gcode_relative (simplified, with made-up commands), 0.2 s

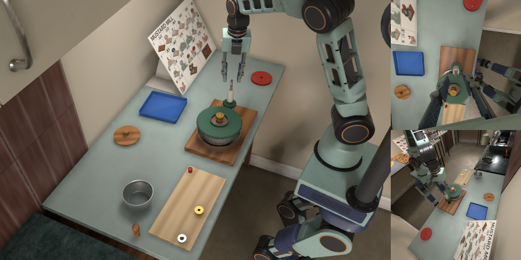R 473 -105 245, 2 -1 -100, -86 -50 -1, 39. Base. Camera 12 888 1070, 37 -59 -72, -85 -53 0

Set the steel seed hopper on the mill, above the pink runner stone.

G91 G1 X-6.7 Y28.3 Z13.2 A0.2 B0.4 C0.0 S79.2
